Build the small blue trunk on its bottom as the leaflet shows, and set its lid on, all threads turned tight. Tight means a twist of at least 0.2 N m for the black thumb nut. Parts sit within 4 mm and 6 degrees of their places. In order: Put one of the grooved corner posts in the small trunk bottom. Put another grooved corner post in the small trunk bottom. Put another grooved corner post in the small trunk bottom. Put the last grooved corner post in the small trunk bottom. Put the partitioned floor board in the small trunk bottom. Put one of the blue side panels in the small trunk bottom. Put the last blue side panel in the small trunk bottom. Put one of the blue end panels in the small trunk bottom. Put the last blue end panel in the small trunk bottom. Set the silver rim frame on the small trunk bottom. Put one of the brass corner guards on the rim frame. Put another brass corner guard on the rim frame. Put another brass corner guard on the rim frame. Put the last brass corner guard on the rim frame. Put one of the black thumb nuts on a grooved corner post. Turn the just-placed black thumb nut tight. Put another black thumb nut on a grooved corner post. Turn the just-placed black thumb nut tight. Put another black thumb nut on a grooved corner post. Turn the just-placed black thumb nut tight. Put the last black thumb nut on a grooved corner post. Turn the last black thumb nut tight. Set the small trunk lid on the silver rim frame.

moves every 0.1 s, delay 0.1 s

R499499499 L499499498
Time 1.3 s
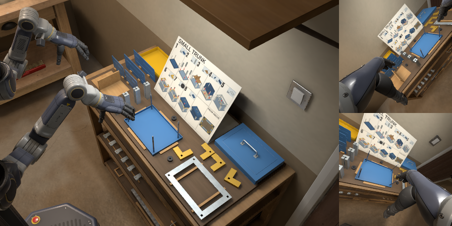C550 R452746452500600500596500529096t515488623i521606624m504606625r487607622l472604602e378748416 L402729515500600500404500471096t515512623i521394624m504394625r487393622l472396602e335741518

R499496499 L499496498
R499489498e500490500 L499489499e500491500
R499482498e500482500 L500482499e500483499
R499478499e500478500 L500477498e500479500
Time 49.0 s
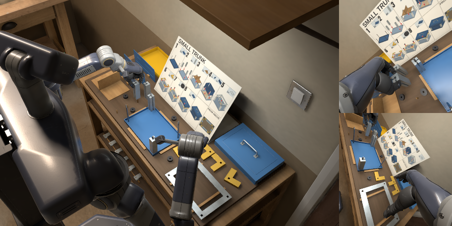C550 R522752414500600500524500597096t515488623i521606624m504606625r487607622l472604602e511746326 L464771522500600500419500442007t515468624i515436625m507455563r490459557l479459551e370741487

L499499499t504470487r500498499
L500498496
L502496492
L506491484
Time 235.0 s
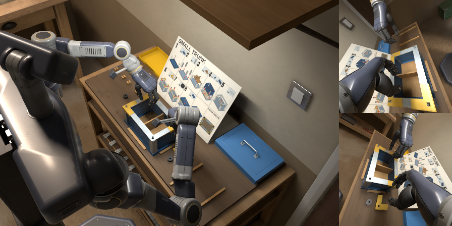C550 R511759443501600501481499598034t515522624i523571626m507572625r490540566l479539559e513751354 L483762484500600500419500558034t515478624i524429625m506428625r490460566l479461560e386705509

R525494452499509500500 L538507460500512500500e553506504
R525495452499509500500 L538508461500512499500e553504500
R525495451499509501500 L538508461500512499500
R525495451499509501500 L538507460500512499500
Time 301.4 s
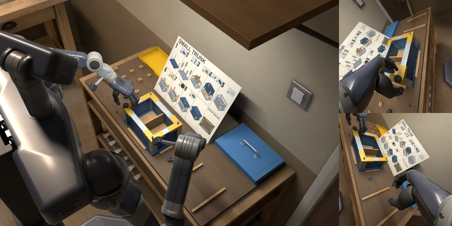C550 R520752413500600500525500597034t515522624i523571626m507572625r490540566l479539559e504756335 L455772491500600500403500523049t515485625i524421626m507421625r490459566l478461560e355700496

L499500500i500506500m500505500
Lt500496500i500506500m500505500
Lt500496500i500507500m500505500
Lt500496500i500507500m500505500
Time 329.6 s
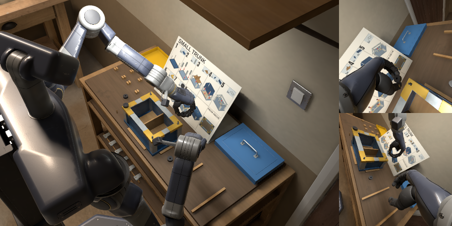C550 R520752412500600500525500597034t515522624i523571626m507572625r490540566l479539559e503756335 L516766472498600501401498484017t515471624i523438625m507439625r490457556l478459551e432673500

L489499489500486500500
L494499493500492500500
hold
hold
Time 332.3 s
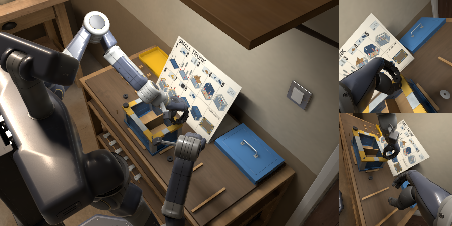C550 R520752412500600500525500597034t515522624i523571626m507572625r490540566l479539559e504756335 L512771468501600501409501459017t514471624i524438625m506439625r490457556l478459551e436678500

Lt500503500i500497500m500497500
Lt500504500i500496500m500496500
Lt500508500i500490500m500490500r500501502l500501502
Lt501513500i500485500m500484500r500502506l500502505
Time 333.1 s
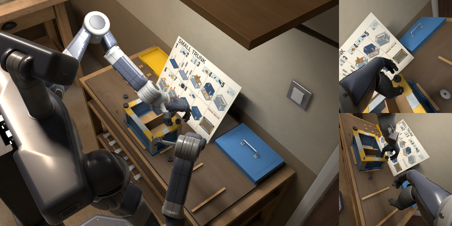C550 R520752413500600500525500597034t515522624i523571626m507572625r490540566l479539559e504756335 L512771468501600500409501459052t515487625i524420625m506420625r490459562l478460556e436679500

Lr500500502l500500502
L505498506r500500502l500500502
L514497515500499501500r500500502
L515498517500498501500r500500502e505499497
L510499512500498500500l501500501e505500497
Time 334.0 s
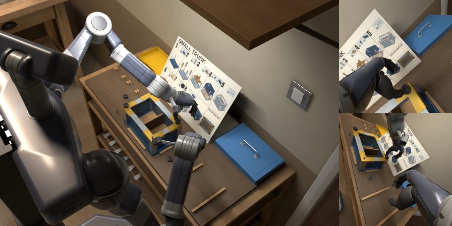C550 R520752413500600500525500597034t515522624i523571626m507572625r490540566l479539559e504756335 L521771476500600500411500455054t511489624i524420625m506420625r490460566l479460559e439679498

L506500486500498500500t506495500
L500500484500498500500t506499501
L494500484500498500500t506502501
L489500487500498500500t505505501
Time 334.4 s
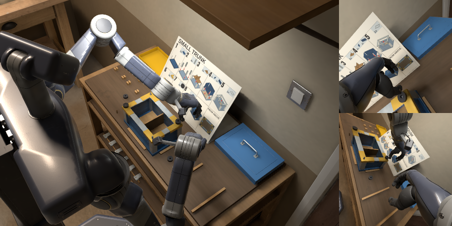C550 R520752413500600500525500597034t515522624i523571626m507572625r490540566l479539559e504756335 L523771471500600501412500453044t515479624i524420625m506420625r490460566l479461560e442680496

L487500493500498500500t503508501
L485500499500498500500t500510501
L486500505500498500500t497508500
L489500509500498500500t495506500e493497504
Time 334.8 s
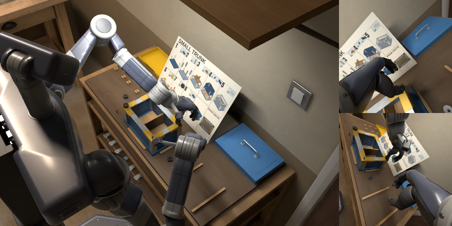C550 R520752412500600500525500597034t515522624i523571626m507572625r490540566l479539559e504756335 L518771469500600500413500450051t521486625i524420625m506420625r490460566l479461560e440679497

L493500512500498500500t493504500e494497503
L497500514t492501500e495500503
L502500513500498500500t494497500e497500502
L506500510t496494499e502501499
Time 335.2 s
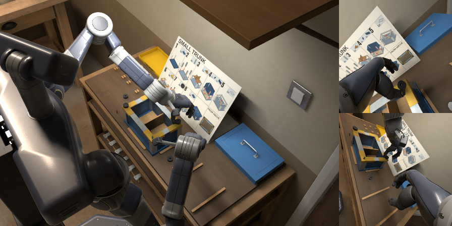C550 R520752412500600500525500597034t515522624i523571626m507572625r490540566l479539559e504756335 L516771474500600500415500447059t515494625i524420625m506420625r490460566l479461560e438678498

L510500504500499500500t499494499
L512499499500498500500t501494500
L511499494500498500500t503496500
L508499490500498499500t505496501
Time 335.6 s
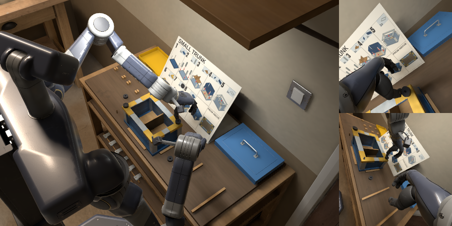C550 R520752413500600500525500597034t515522624i523571626m507572625r490540566l479539559e504756335 L520771476499600500416499445053t509488624i524420625m506420625r490460566l479461560e440679497

L503500486500498499500t507497501
L498500484500498500500t508501501
L493500484500498500500t508505501
L489501487t507509501e502498498
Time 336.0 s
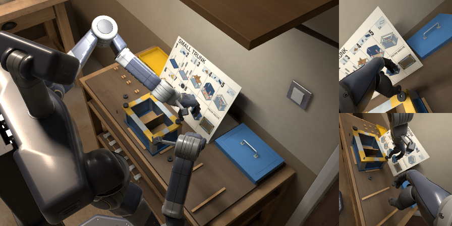C550 R520752413500600500525500597034t515522624i523571626m507572625r490540566l479539559e504756335 L522771472500600500418500443042t514477624i524420625m506420625r490460566l479461560e444680495

L486501494500498500500t503512501
L484500501500498500500t500512500
L487500507500498500500t498508500
L490500511500498500500t496504500
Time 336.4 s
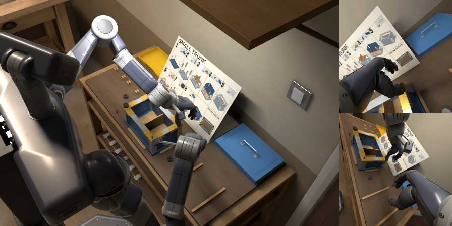C550 R520752412500600500525500597034t515522624i523571626m507572625r490540566l479539559e504756335 L517771470500600500419500441054t521489625i524420625m506420625r490460566l479461560e442679496

L494500512500498500500t495501500
L499499512500498500500t495498500
L505499510t497496500e501499499
L509499507500498500500t498494500
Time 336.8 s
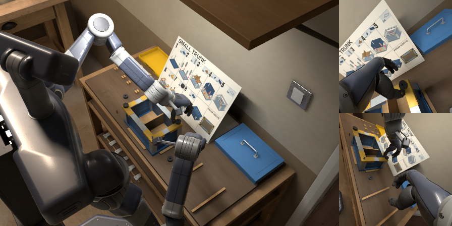C550 R520752413500600500525500597034t515522624i523571626m507572625r490540566l479539559e504756335 L516771475500600500421500438059t515494624i524420625m506420625r490460566l479461560e440679497

L511499503t500493500
L512500498500498500500t503492500
L511500492t505492500
L508500487500498499500t507493500
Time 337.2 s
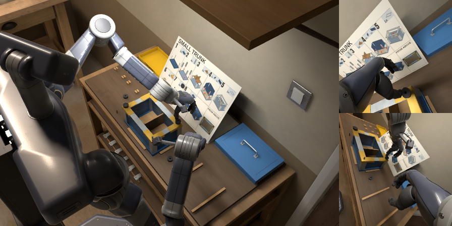C550 R520752413500600500525500597034t515522624i523571626m507572625r490540566l479539559e504756335 L520771477499600501423500436052t509487624i524420625m506420625r490460566l479461560e443680495

L502500483500498499500t508498500
L496500483500498500500
L491500486500498500500t506506501e505499496
L487501490500498500500t503509501e502498498
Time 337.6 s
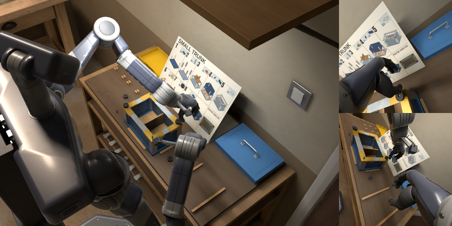C550 R520752413500600500525500597034t515522624i523571626m507572625r490540566l479539559e504756335 L522771472500600501425500434043t516478623i524420625m506420625r490460566l479461560e445681494

L479501492500498500500t500510501e496496502
L472500491500498500500t497509501e493495504
L478499493t496504500
Lt497500500
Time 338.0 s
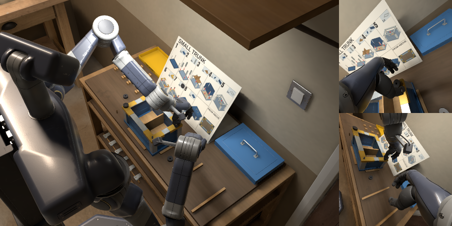C550 R520752412500600500525500597034t515522624i523571626m507572625r490540566l479539559e504756335 L513771468500600501427501432053t518488625i524420625m506420625r490460566l479461560e443679495

Lt497498500
hold
hold
L503499508
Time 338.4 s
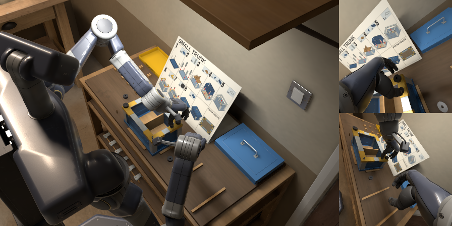C550 R520752413500600500525500597034t515522624i523571626m507572625r490540566l479539559e504756335 L512771467500600501427500432052t515487625i524420625m506420625r490460566l479461560e443679495

L508499520499499500500
L508499522499498500500
L505499516500498500500e498499501
L507499511501498500500
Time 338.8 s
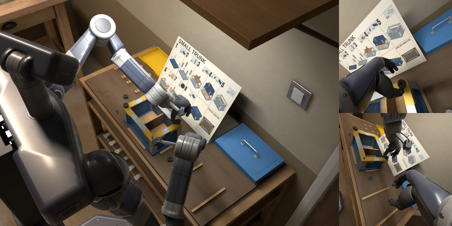C550 R520752413500600500525500597034t515522624i523571626m507572625r490540566l479539559e504756335 L515771474500600499428499431057t514491625i524420625m506420625r490460566l479461560e441679496

L510499507500498499500t501494499
L512499502500498499500t503493499
L513499498500498500500t505493500
L511499491500498500500t507495500
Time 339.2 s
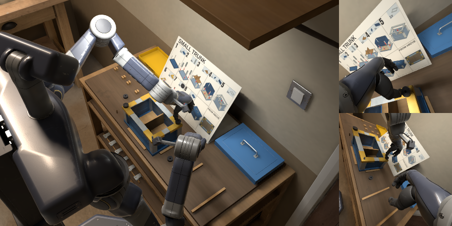C550 R520752413500600500525500597034t515522624i523571626m507572625r490540566l479539559e504756335 L519771478500600500430500429052t511486623i524420625m506420625r490460566l479461560e443680495

L507499486t507498501
L501500485500498500500t506502501
L495500486t503503501e507499494
L491500489500498499500t500504500e504497496
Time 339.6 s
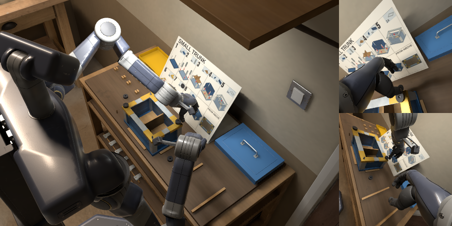C550 R520752412500600500525500597034t515522624i523571626m507572625r490540566l479539559e504756335 L522771473499600500432499427047t518482624i524420625m506420625r490460566l479461560e447681493

L489500494t498505500
L488499499500498500500
L487499503t497503500
L488500507500498500500t495503500
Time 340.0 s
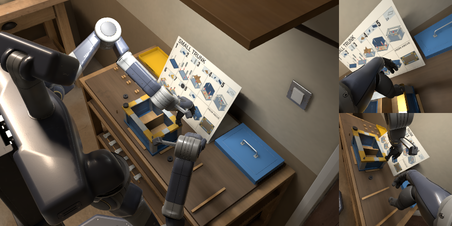C550 R520752412500600500525500597034t515522624i523571626m507572625r490540566l479539559e504756335 L518771470500600499434500425051t520486624i524420625m506420625r490460566l479461560e446680493

L490499511501498500500t493502500
L493499514t493499500
L498499515500498500500t493496500
L504500513t495494499
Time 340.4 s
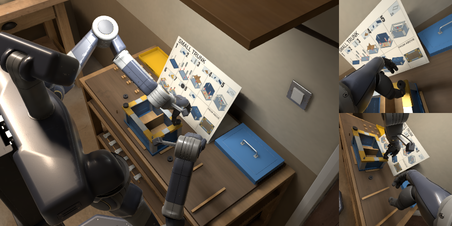C550 R520752412500600500525500597034t515522624i523571626m507572625r490540566l479539559e504756335 L514771473500600500435500424058t516493625i524420625m506420625r490460566l479461560e443680495

L510500510500498500500t498493499e504500497
L512499504t501494500e507500495
L512498498500499500500t503495500
L509499493500498500500t505497501
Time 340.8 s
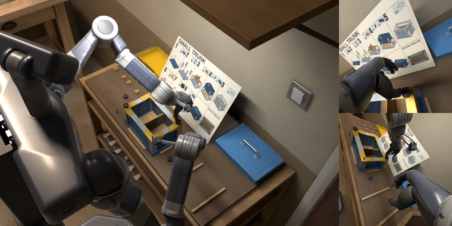C550 R520752413500600500525500597034t515522624i523571626m507572625r490540566l479539559e504756335 L518771478499600500438499422051t509486624i524420625m506420625r490460566l479461560e445680494

L507500489500498499500t507499501
L502500486500498499500t507502501
L497500484500498500500t507505501
L493501486500498500500t505508501
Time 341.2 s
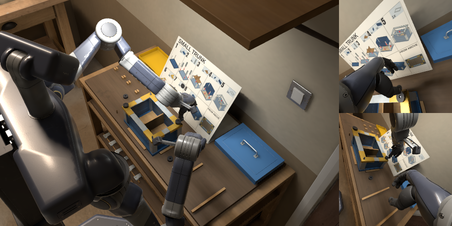C550 R520752413500600500525500597034t515522624i523571626m507572625r490540566l479539559e504756335 L521771475500600500440500420044t513479624i524420625m506420625r490460566l479461560e447681492

L489501491500498500500t502510500
L486500496t499509500
L486500502500498500500t498505500e496495502
L487500506t496503500
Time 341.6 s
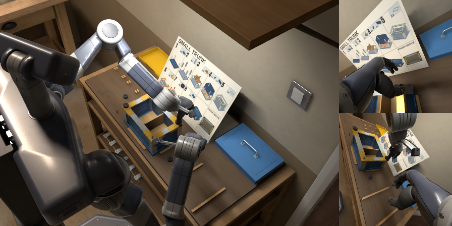C550 R520752412500600500525500597034t515522624i523571626m507572625r490540566l479539559e504756335 L517771471500600500442500419054t519489624i524420625m506420625r490460566l479461560e447680492

L490500509500498500500t496500500
L494500512t496498500
L498499512500498500500t497495500
L503499512t497493500
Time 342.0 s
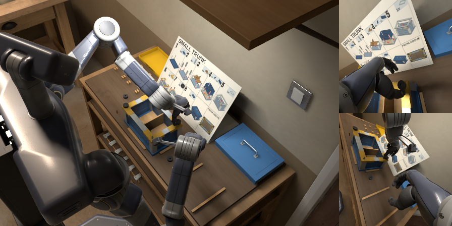C550 R520752412500600500525500597034t515522624i523571626m507572625r490540566l479539559e504756335 L514772475500600499444500417059t516494624i524420625m506420625r490460566l479461560e445680494

L508499510501498500500t498491500
L511499506t501490500
L513499501500498500500t504490500
L512499494t506492500
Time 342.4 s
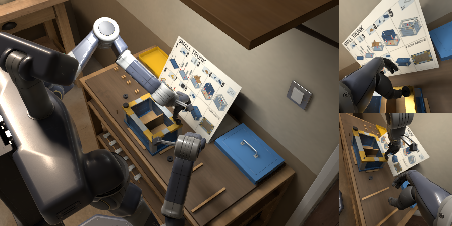C550 R520752413500600500525500597034t515522624i523571626m507572625r490540566l479539559e504756335 L517772479500600500447500415053t509488624i524420625m506420625r490460566l479461560e446681493

L509500489500498500500t507496500e511501491
L504500486500498500500t506500500
L499499485500498499500t505504500
L494500487t502506500
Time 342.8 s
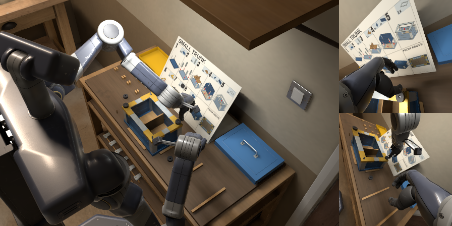C550 R520752413500600500525500597034t515522624i523571626m507572625r490540566l479539559e504756335 L520772476499600500449500414044t516479624i524420625m506420625r490460566l479461560e449682491

L490500491500499500500t500507500
L485500490500498500500t498506501
L478500485500498500500t496506501
L482499487e500496499
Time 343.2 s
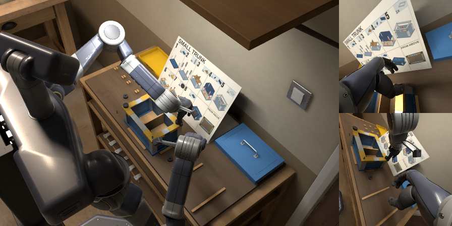C550 R520752412500600500525500597034t515522624i523571626m507572625r490540566l479539559e504756335 L517772470500600500451500413050t520485624i524420625m506420625r490460566l479461560e450682490

Lt498500500
L498500499
hold
hold
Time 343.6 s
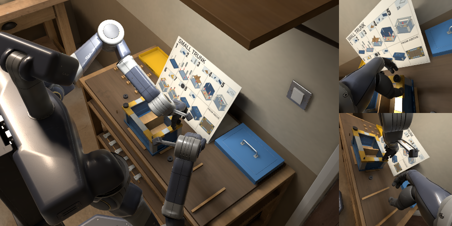C550 R520752412500600500525500597034t515522624i523571626m507572625r490540566l479539559e504756335 L512772467500600500452500412053t516488624i524420625m506420625r490460566l479461560e450681490

L499499500
hold
hold
L499499500
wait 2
L500498514
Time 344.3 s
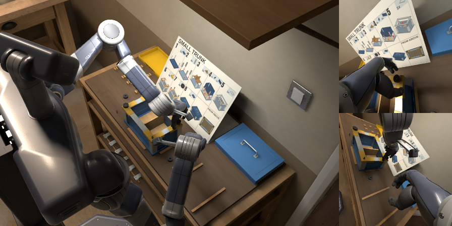C550 R520752412500600500525500597034t515522624i523571626m507572625r490540566l479539559e504756335 L512772467500600500452500412052t516487624i524420625m506420625r490460566l479461560e450681490

L501498525
L501499523
L500499516
L504499513t500494500
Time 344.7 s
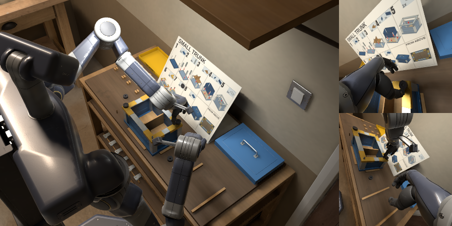C550 R520752412500600500525500597034t515522624i523571626m507572625r490540566l479539559e504756335 L513771476500600500452500413058t514493624i524420625m506420625r490460566l479461560e445681494

L509499511t501492500e501499499
L513499505t502491500
L514499499t504492500
L511500492t505495500
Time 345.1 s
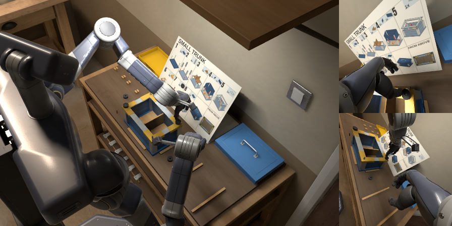C550 R520752413500600500525500597034t515522624i523571626m507572625r490540566l479539559e504756335 L517771480500600500452500412050t511485624i524420625m506420625r490460566l479461560e446681493

L507500488t504499500
L502499486t503502500
L498500485t502505500
L494500488t500506500
